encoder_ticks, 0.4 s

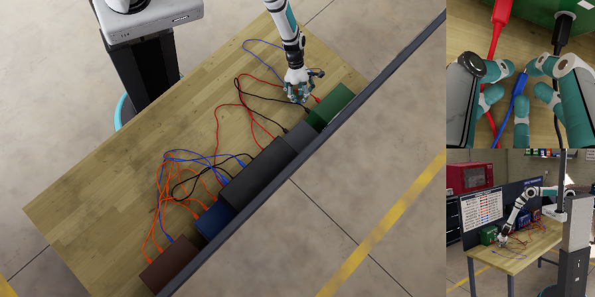R joints -68 78 76 103 -31 60, 420 543 31, 57 6 -82, -16 -97 -18, 31, tips 0 -24 146, 23 -8 146, 14 19 146, -12 19 143, -26 -9 144. Torso joints 932. Base. Camera 894 -44 1351, -27 15 -95, 37 93 4
1279,2936,2908,3222,1694,2725,31,0,-24,146,23,-8,146,14,19,146,-12,19,143,-26,-9,144,932,0,0,2048

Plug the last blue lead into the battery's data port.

1280,2939,2907,3219,1694,2728,42,0,-24,147,23,-8,147,15,22,147,-24,28,150,-26,-8,147,932,0,0,2048
